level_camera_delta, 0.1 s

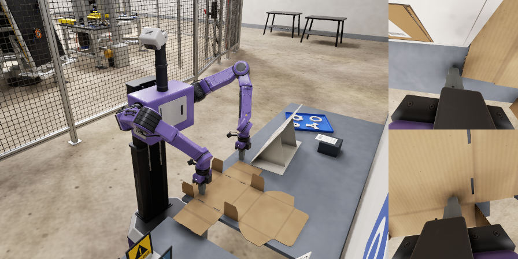R 40 937 1087, 0 100 0, -62 0 -78, 0. L 281 939 1390, 0 100 0, -62 0 -78, 0. Base. Camera 1733, 0 47 88, 100 0 0

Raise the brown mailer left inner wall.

R500507500500500500500 L493502490500500500500 B500500500
